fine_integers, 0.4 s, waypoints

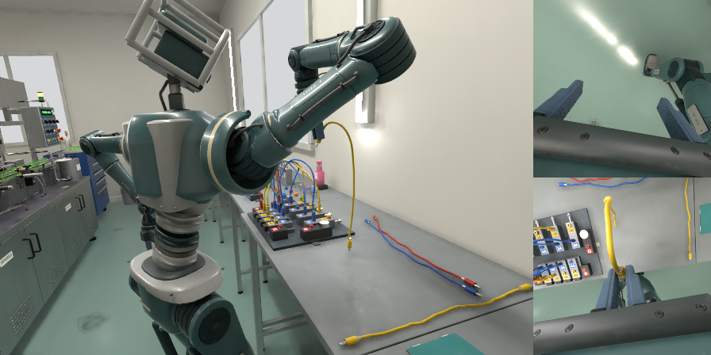R 333 -217 1258, 18 -9 -98, -47 -89 -1, 12. L 87 403 791, 0 -1 -100, 0 -100 1, 110. Base. Camera -364 -677 1332, 70 68 -22, 68 -73 -6
33259,-21722,125800,29920,-7393,3135,1231,8735,40340,79124,31271,22,-2,11000,0,0,0

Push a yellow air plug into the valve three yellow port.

34575,-9991,116387,29689,-5514,5741,36,8854,40383,79065,31262,14,-20,11000,17,13,0
